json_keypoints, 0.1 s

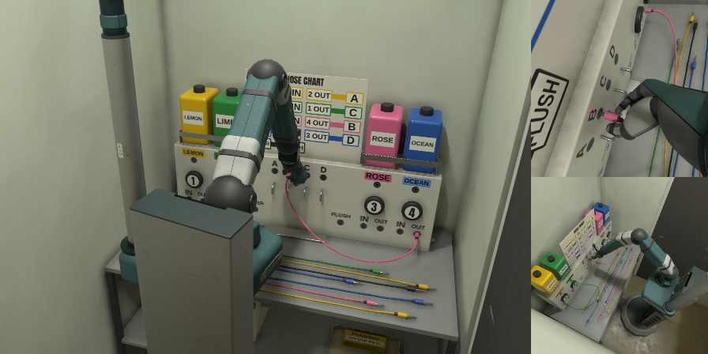R 691 133 249, 50 64 -58, 14 -72 -68, 12, tips 15 28 124, 15 66 125, 6 43 72. Base. Camera -812 -524 1072, 80 40 -45, 45 -89 1
{"arm": {"points": [630.5, 55.8, 318.1, 688.4, 144.7, 259.9, 692.9, 121.7, 238.0], "thumb": [14.6, 27.7, 124.4], "index": [15.1, 66.2, 125.3], "middle": [6.3, 43.4, 72.0]}, "base": [0.0, 0.0, 0.000]}

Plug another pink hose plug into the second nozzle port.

{"arm": {"points": [630.6, 55.6, 318.3, 688.8, 142.7, 258.2, 692.6, 123.0, 239.5], "thumb": [14.6, 32.7, 124.4], "index": [15.1, 61.1, 125.3], "middle": [6.4, 43.4, 74.3]}, "base": [0.1, 0.0, 0.000]}
